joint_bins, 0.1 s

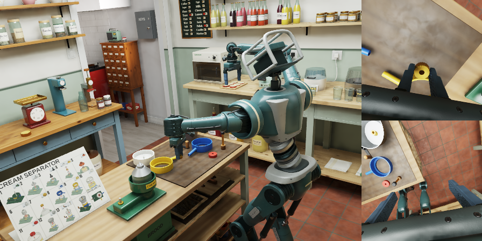R joints 138 32 -119 80 -52 98 -140, 476 -203 397, 0 0 -100, 0 -100 0, 110. L joints 104 66 -117 110 -90 74 67, 420 322 95, 1 -1 -100, -42 91 -1, 31. Torso joints 383. Base. Camera -813 1235 870, 74 -57 -35, -63 -77 -10

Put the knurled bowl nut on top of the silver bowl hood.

128 128 128 128 128 128 128 255 134 134 131 128 131 137 137 49 128 128 128 128
